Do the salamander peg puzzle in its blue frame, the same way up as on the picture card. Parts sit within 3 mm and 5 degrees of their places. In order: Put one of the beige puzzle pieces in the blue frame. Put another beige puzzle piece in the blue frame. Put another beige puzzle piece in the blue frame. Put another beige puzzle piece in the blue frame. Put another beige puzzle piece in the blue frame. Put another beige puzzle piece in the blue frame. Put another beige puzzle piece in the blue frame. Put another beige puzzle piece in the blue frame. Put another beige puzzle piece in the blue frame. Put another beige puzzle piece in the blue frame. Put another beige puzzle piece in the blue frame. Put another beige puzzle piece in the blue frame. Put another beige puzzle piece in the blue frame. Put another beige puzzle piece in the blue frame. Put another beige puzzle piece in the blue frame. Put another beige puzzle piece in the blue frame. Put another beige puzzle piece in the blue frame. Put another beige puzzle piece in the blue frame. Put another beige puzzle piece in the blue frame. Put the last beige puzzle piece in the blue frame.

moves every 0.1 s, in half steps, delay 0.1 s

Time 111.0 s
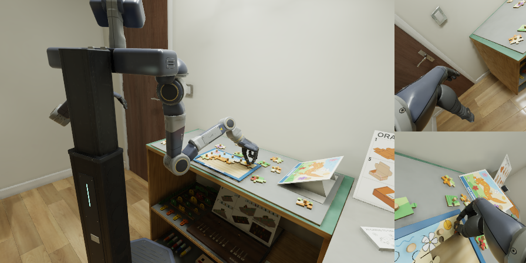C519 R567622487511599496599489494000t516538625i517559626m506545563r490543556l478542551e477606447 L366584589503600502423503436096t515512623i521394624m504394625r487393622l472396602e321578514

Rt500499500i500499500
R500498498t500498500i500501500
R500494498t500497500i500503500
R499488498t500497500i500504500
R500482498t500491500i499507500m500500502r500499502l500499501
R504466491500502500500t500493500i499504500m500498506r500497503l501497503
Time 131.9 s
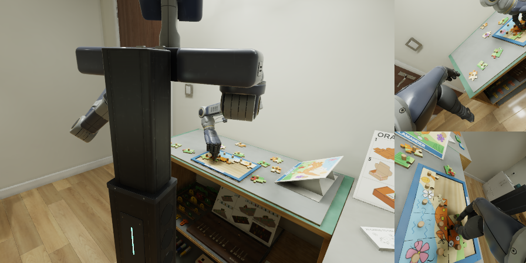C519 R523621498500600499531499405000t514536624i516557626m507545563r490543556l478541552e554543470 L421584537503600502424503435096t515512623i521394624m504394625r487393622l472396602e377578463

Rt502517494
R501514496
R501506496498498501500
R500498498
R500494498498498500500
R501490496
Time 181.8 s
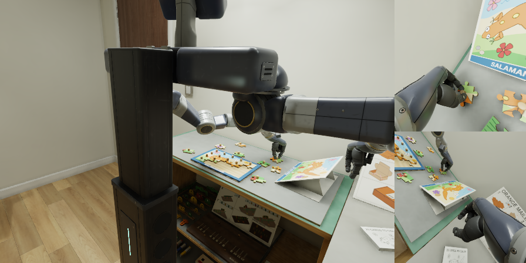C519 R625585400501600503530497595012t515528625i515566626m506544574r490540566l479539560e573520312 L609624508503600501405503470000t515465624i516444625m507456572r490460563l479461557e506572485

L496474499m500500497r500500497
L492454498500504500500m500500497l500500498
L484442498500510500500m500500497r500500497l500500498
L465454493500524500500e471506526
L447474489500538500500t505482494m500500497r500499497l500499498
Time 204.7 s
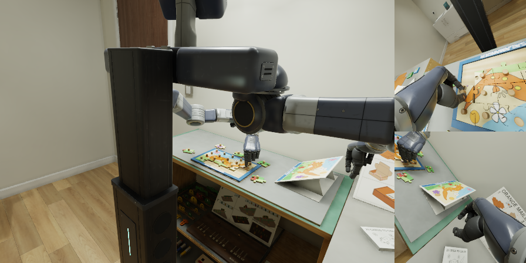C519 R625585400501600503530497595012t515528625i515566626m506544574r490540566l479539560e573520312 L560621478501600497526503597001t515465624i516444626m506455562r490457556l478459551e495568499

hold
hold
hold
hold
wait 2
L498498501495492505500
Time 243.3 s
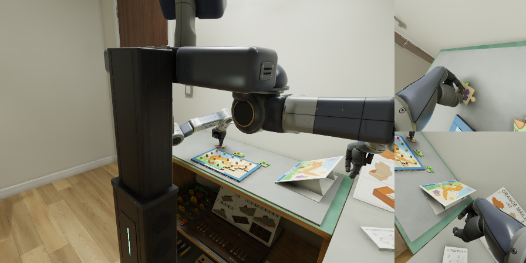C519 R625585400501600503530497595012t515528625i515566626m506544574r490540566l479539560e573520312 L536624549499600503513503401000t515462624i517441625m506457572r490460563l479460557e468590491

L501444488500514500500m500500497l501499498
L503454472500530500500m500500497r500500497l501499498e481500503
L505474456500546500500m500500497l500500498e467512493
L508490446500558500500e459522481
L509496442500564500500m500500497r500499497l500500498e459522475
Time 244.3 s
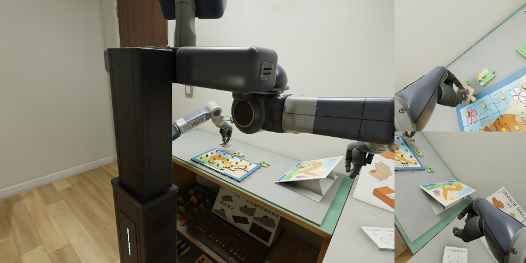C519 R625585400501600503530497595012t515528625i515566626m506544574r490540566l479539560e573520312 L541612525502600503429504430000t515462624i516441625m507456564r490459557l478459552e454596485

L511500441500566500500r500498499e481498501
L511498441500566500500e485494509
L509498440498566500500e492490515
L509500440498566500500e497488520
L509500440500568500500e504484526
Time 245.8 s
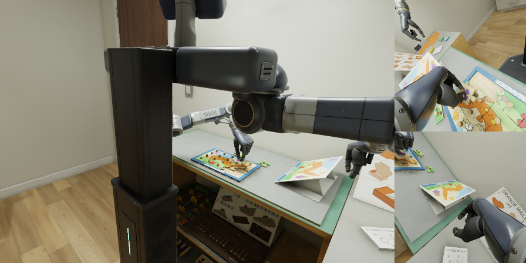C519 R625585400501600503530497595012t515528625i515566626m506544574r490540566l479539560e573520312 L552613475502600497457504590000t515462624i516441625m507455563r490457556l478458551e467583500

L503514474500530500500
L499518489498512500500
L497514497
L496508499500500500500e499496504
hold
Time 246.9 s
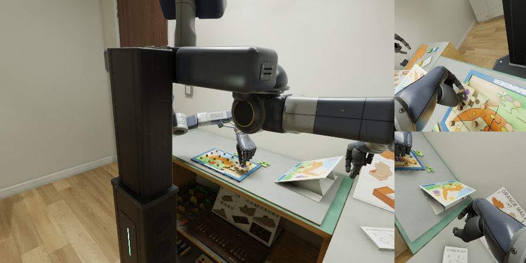C519 R625585400501600503530497595012t515528625i515566626m506544574r490540566l479539560e573520312 L552617470501600496474504596000t515462624i516441625m507455563r490457556l478458551e474580500

L497508503496502499500
L496514507494504499500
L497514505496504499500
L496512501
L496510499
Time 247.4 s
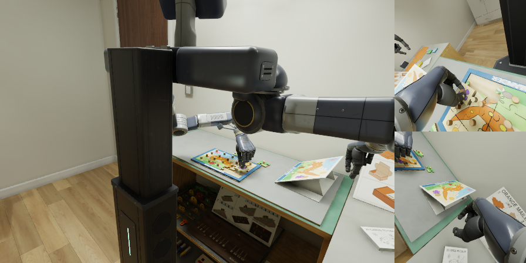C519 R625585400501600503530497595012t515528625i515566626m506544574r490540566l479539560e573520312 L552620471501600493476507597000t515462624i516441625m507455563r490457556l478458551e474581499

L498508500
L498506500
L498508501
L498510501
L498510501500498500500
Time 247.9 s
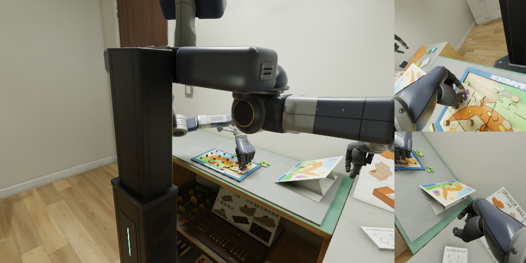C519 R625585400501600503530497595012t515528625i515566626m506544574r490540566l479539560e573520312 L552622471501600493476507597000t515462624i516441625m507455563r490457556l478458551e474582499

hold
hold
L498502501500496500500
L500502502500494500500t502489496i502513496
L500500502500494498500t500496499i500504499
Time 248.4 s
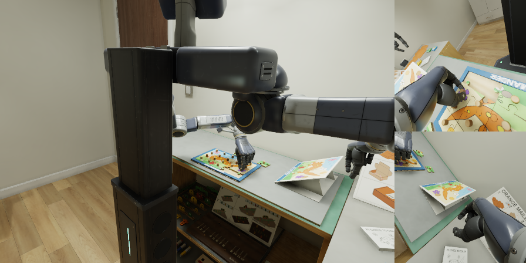C519 R625585400501600503530496595012t515528625i515566626m506544574r490540566l479539560e573520312 L552623471501600493474507596000t515462624i516441625m507455563r490457556l478458551e473582498

Lt500501500i500499500
L498498500500500500500t500502500i500498500
L498496500t500504500i500497500
L498486500t500504500i500496500
L498476501500498500500t500508500i499495500m500500502r500502504l500501502
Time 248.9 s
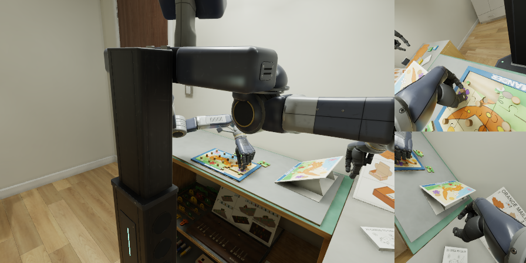C519 R625585400501600503530497595012t515528625i515566626m506544574r490540566l479539560e573520312 L553622471501600493472507596003t515465624i516437625m507455563r490457556l478458551e473583498

L497460512500494500500i499498500m500502507l501502505
L499452527500486500500m500501509r500502507l500501504
L505462561502468500500r500500504
L509480593502452500500m500499504r500500502l500500502e473488518
L510492612502442500500m500500502r500500502
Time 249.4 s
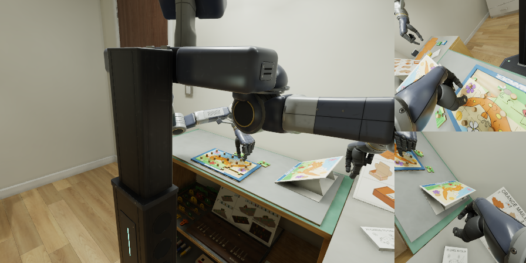C519 R625585400501600503530496595012t515528625i515566626m506544574r490540566l479539560e573520312 L554613481502600494455506589011t515472624i515434626m507457572r490459562l478460556e471580501

L512496621502438500500m500500502r500500502
L512500621502438500500r500500502l500500502
L511502616504440501500r500500502
L510510598504448501500
L508520572502462500500r500501501e497494505
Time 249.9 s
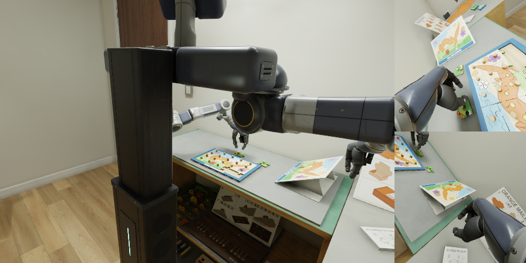C519 R625585400501600503530497595012t515528625i515566626m506544574r490540566l479539560e573520312 L558613514503600498414504551011t515472624i515434625m507457574r490459565l478460558e466578504

L504528540502478500500r500501501
L500528515l501501501
L498520500
L499510498500500498500
hold
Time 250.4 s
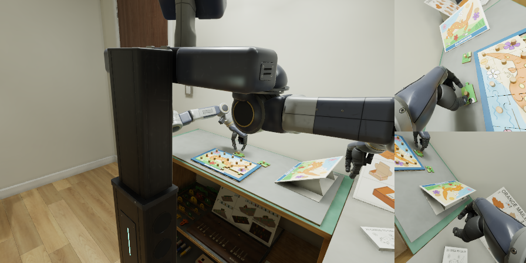C519 R625585400501600503530497595012t515528625i515566626m506544574r490540566l479539560e573520312 L559619521503600499408503538011t515472624i515434625m507457574r490460566l479461559e465578504

hold
hold
L498512500
L498524500t500496500i500504500
L496522499t500495500i500505500
L496514499i500505500
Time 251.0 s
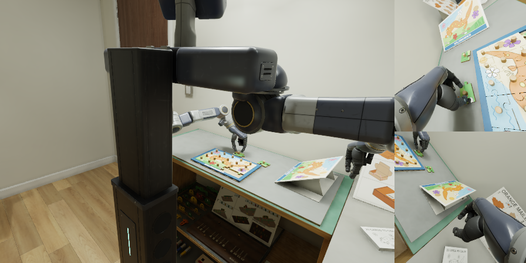C519 R625585400501600503530497595012t515528625i515566626m506544574r490540566l479539560e573520312 L559622522503600499408503538011t515471624i515435626m507457574r490460566l479461560e465580503

Lt500496500i501506500
Lt500496500i501505500
Lt500496500i501506500
Lt500500499i500502499
Lt501494498i501508497m500500499r500500499l500500499
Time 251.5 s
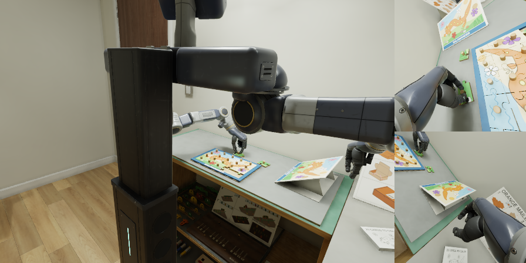C519 R625585400501600503530497595012t515528625i515566626m506544574r490540566l479539560e573520312 L559624521503600499408503538002t515466625i516442626m507456574r490460566l479461560e465580502

L498500501t501487495i502514494m500500497r500500497l500500497
Lt502482494i503516494l501500497
L498496500m500500497r500500497
L498486500m500500497r500500497l501499497
L497474497t501487496i501513495m500500497
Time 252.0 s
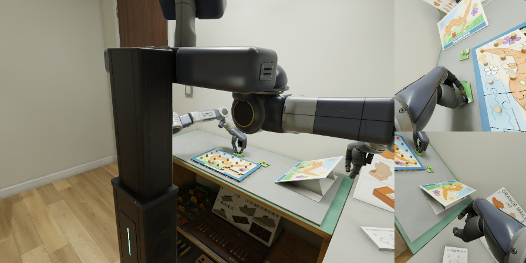C519 R625585400501600503530497595012t515528625i515566626m506544574r490540566l479539560e573520312 L559624522503600499408503538000t515465624i517444625m507456571r490460563l479461557e465580502

L493454488t501493498i499508497m500500497r500500497
L484442473500502500500t502495499i500506498m500500497r500500497l500500498
L469456444500506500500m500500497l500500498e470506496
L456478414500508500500t502492498i501507498m500500497r500499498e455524480
L448492396500510500500t502490497i501509497m500500497r500499498l500499499e453540465
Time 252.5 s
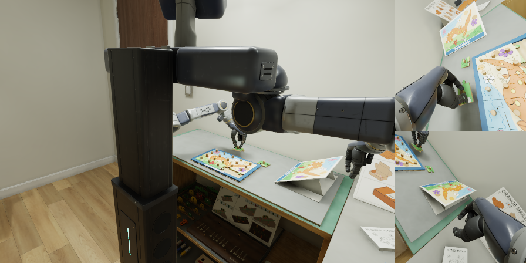C519 R625585400501600503530497595012t515528625i515566626m506544574r490540566l479539560e573520312 L556613515503600499408503540001t515466624i517444625m507456566r490460559l479460553e461580503

L446498389498510500500t502489496i501511496m500499498l500499499e455544458
L444500389498510500500t502487496i502513495m500499498r499499498
L446502389498510501500t502486495i503514494l500499499
L450504398500510502500t502484495i503516494r500499499
L456508414500510502500r500498499
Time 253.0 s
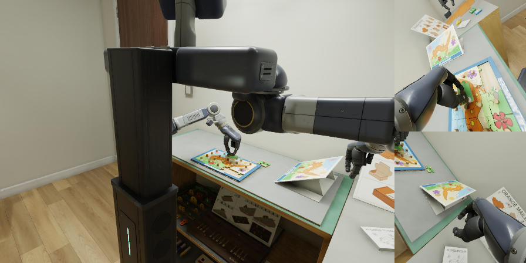C519 R625585400501600503530497595012t515528625i515566626m506544574r490540566l479539560e573520312 L542612485504600499412504548000t516465624i516444625m507455563r490459557l478459552e449592489

L471514445i501515494
L486518474
L494516490t502488496i502513495
L497510497t501493497i501508497e494500499
Lt501494498i501506498
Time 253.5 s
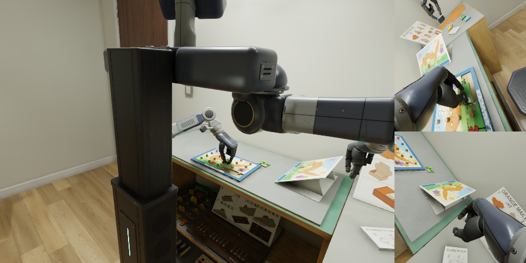C519 R625585400501600503530497595012t515528625i515566626m506544574r490540566l479539560e573520312 L535616472503600498415504552000t516464624i516444625m507455563r490457556l478458551e444598478

L498500501
L498500500m500500501
hold
hold
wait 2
L497506497500504498500
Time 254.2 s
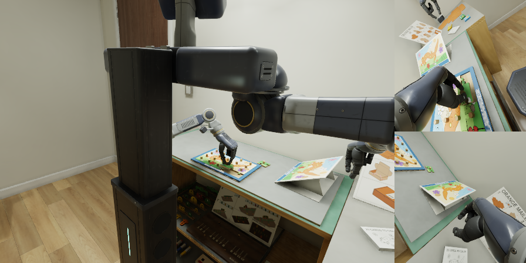C519 R625585400501600503530497595012t515528625i515566626m506544574r490540566l479539560e573520312 L535617472503600498415503552001t516465624i516444625m507455563r490457556l478458551e444598479

L498514493
L497516495
L498514500
L498510501
L498506500
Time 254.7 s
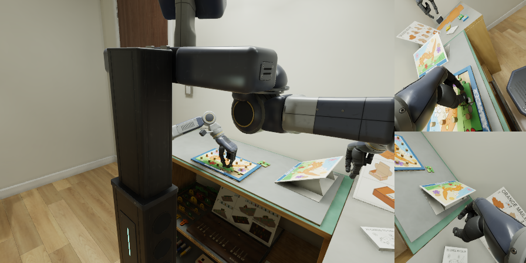C519 R625585400501600503530497595012t515528625i515566626m506544574r490540566l479539560e573520312 L535620471504600498416504554001t516465624i516444625m507455563r490457556l478458551e443599476

L498506500
L496508499500502500500
L496510501
L496510501
hold
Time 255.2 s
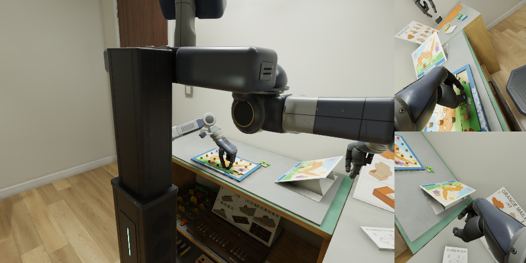C519 R625585400501600503530497595012t515528625i515566626m506544574r490540566l479539560e573520312 L535623471504600498416504554001t516465624i516444625m507455563r490457556l478458551e443599475

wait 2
L498498500t500497499i500503499
Lt500501500i500501500
L498496500t500502500i500499500
L498494500t500503500i500497500
L496488499t500503500i499496500
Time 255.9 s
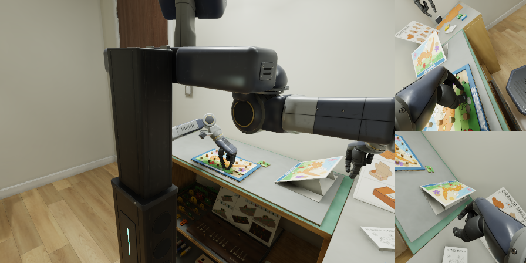C519 R625585400501600503530497595012t515528625i515566626m506544574r490540566l479539560e573520312 L535623471504600498416504554002t516466624i516443626m507455564r490457556l478458551e443599475

L498480500t500505500i499492500m500500502r500501502l500501501
L505466503500496498500t500503500m500502504r500503503l500501503
L518456509500490500500t500502500m500501503r500502506l500501503
L544462522500478500500m499501506r500501504l501502506
L572476533500464500500m499500505r500500503l500500503
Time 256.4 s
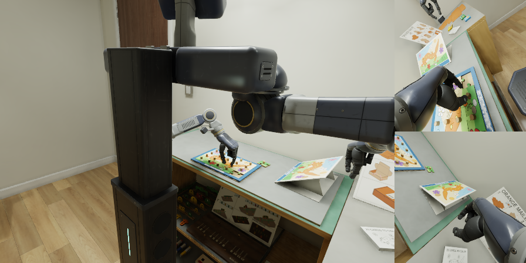C519 R625585400501600503530496595012t515528625i515566626m506544574r490540566l479539560e573520312 L536617472504600498415504552010t515471624i515435625m507456566r490459558l478459553e446597480

L590490542500454500500m499500505r500500502l500500503
L602496547500450498500m500500502r500500502l500500502e567474538
L605498548500448498500m500500502r500500502e574472533
L605500548500446498500m500500502r500500502e581470523
L604502547500448498500r500500502l501500501e583470515
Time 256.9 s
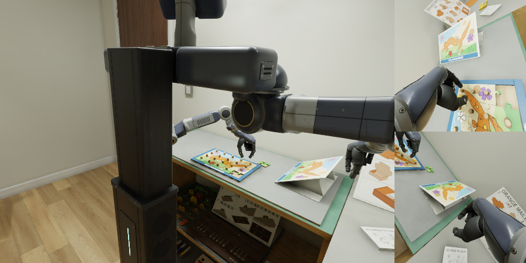C519 R625585400501600503530497595012t515528625i515566626m506544574r490540566l479539560e573520312 L563612484503600500401503512011t515472624i515434626m506457572r490460564l478460558e464590492

L596504545500452498500r500500502e581468506
L575514536500460498500e565476498
L551524526500472498500
L525528517502484499500
L504528507
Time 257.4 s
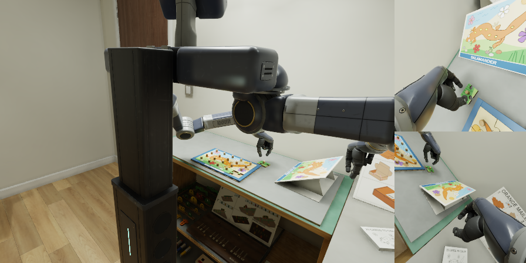C519 R625585400501600503530497595012t515528625i515566626m506544574r490540566l479539560e573520312 L585614493503600500403502475011t515472624i515434626m506457574r490460566l479460559e483583493

L496522501
L496512501500500498500
hold
hold
hold
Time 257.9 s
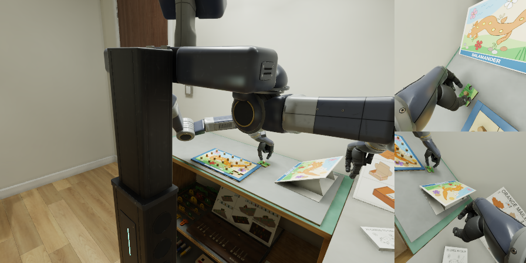C519 R625585400501600503530497595012t515528625i515566626m506544574r490540566l479539560e573520312 L587620495503600501405504470011t515472624i515434626m506457574r490460566l479460559e483584492

L498510501
L498522501t499497500i500505500
L496522499t499496500
L496514499t500496500i501506500
L498506501t500497500i501506500
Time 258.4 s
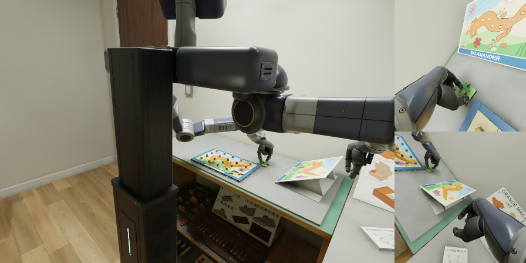C519 R625585400501600503530497595012t515528625i515566626m506544574r490540566l479539560e573520312 L587624495503600501405503470007t515470624i515437626m506457574r490460566l479460559e483585491

Lt500497500i500506500
Lt500497500i500506500
Lt500499500i500502499
Lt501495498i501507497r500500499
Lt501488496i502513495m500500497r500500497l500500498
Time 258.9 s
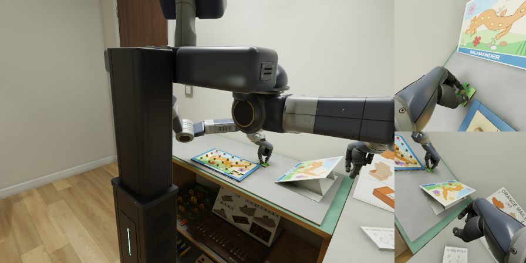C519 R625585400501600503530497595012t515528625i515566626m506544574r490540566l479539560e573520312 L587625495503600501405504470002t515467624i516443626m506457574r490460566l479460559e482585491

Lt502483494i503517493
L496488499m500500497r500500497l501500497
L496472499m500500497r500500497
L494452499500506500500m500500497l501500498
L491440496500514500500m500500497r500500497l500500498
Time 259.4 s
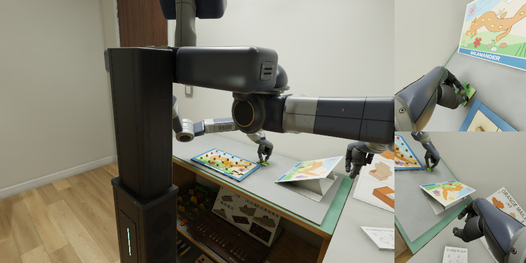C519 R625585400501600503530497595012t515528625i515566626m506544574r490540566l479539560e573520312 L587623495503600501405503470000t515466624i516445625m506457571r490460563l479460557e483585491

L484454490500528500500
L477474484500542500500i503515494m500500497r500500497l500500498e482490520
L472490480500550500500e479492519
L470498480500554500500m500500497r500499498l500499498e481494516
L468498479500558500500
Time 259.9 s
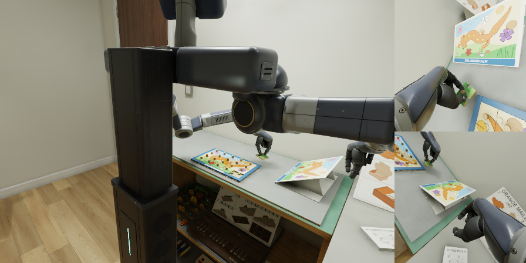C519 R625585400501600503530497595012t515528625i515566626m506544574r490540566l479539560e573520312 L583612491504600501400504500000t515466624i517445625m506456566r490460559l479460553e480582496

L468498479500560500500m500499498l500499498
L469500477498560500500m500499498r499499499
L469500477498562500500
L467498477500564500500
L465498475500568500500r500499499l500499500
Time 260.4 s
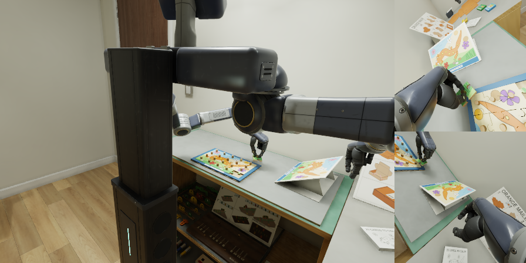C519 R625585400501600503530497595012t515528625i515566626m506544574r490540566l479539560e573520312 L575612485504600498416504554001t515466624i518445625m506455563r490459557l478459551e478580499

L463500474500570500500
L465500475500570500500e529472507
L465500475500568502500
L463500474501568502500
L463500474500570500500
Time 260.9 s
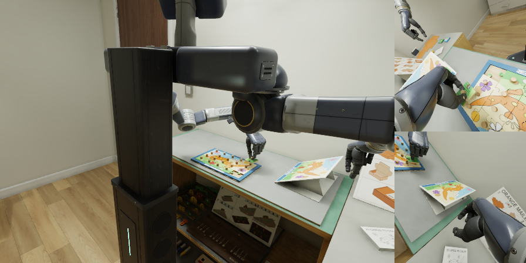C519 R625585400501600503530497595012t515528625i515566626m506544574r490540566l479539560e573520312 L565612478502600496467504594001t515466624i518445625m506455563r490458556l478458551e484574500

L463500474500570500500t503484495r500499499
L463500474500568500500
L465500475500568500500e537476493
L465498475502570500500e535466499
L464498472502570500500e534456505
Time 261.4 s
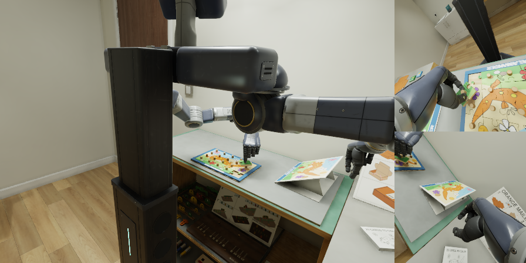C519 R625585400501600503530497595012t515528625i515566626m506544574r490540566l479539560e573520312 L556613471499600496532504595001t516466624i518445625m506455563r490457556l478458551e493569499

L464498472500568502500e533448507
L465500475500566502500e532444504
L467504477500562500500e531450500
L472508480500552500500e526458496
L481514487500532500500e520474495
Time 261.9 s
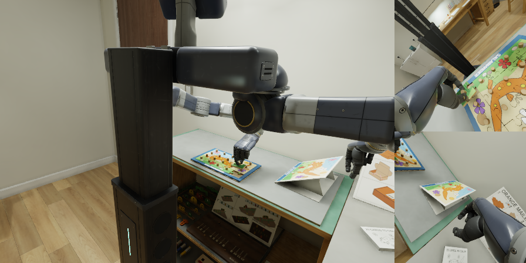C519 R625585400501600503530497595012t515528625i515566626m506544574r490540566l479539560e573520312 L547613464497600498583503556001t516466624i518445625m506455563r490457556l478458551e502556500

L489518495500514500500e512488495
L496516499e507494496
L498510500e505496497
Lt503484494e504496499
hold
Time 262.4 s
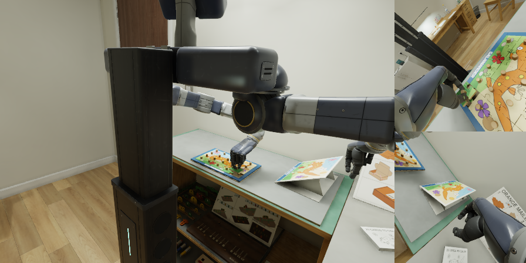C519 R625585400501600503530497595012t515528625i515566626m506544574r490540566l479539560e573520312 L545617463497600499590504543001t516466624i518445625m506455563r490457556l478458551e504552499

hold
hold
hold
hold
hold
L498512500498498501500
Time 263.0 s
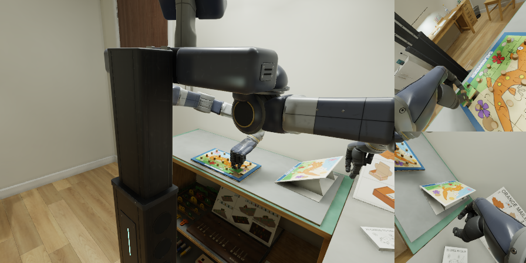C519 R625585400501600503530497595012t515528625i515566626m506544574r490540566l479539560e573520312 L545617463497600499590504543001t516465624i518444625m506455563r490457556l478458551e505551500

L500524500495496503500
L500520500
L498510501
L496508501
L496508499
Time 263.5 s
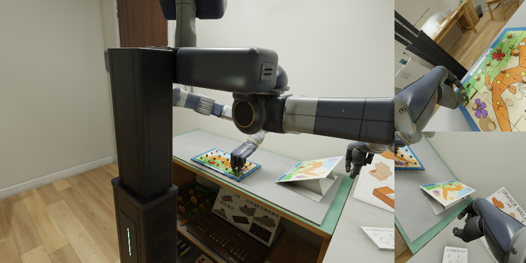C519 R625585400501600503530497595012t515528625i515566626m506544574r490540566l479539560e573520312 L545621463495600496589506545001t516465624i518444625m506455563r490457556l478458551e505554498

L498508500500498500500
L498508500
hold
L496500499
L496500499t504484495
hold
